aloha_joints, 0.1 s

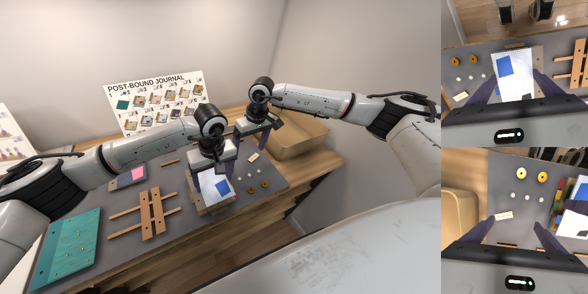R joints 77 52 -81 98 -98 89 -139, 479 -275 76, 0 0 -100, -7 100 0, 113. L joints 75 -5 -83 82 -106 96 -92, 397 -98 74, 0 0 -100, -6 100 0, 102. Torso joints 358. Base. Camera 145 -28 527, 64 -24 -73, -35 -94 0
[1.313, -0.079, -1.443, 1.422, -1.849, 1.678, -1.613, 0.80, 1.349, 0.910, -1.421, 1.702, -1.709, 1.557, -2.425, 0.88, 0.358, 0.000, 0.000, 0.000]

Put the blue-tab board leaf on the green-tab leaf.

[1.311, -0.081, -1.445, 1.424, -1.849, 1.675, -1.609, 0.71, 1.348, 0.910, -1.421, 1.703, -1.710, 1.556, -2.424, 0.88, 0.358, 0.000, 0.000, 0.000]
